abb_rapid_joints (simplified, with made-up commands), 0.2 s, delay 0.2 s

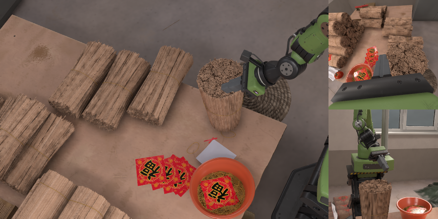R joints 20 31 2 136 -34 -28 136, 469 15 929, 74 29 -60, 36 -93 -1, 0. Torso joints 159. Camera 67 753 2336, 33 -37 -87, -87 -48 -13
MoveAbsJ [19.9,30.8,2.0,136.3,-34.2,-27.7,135.7], v10, fine, tool0;
g_MoveTo 0.0;
Set_torso [159.4];

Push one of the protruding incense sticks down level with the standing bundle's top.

MoveAbsJ [16.7,30.1,1.4,135.9,-29.8,-30.0,141.8], v80, fine, tool0;
g_MoveTo 0.4;
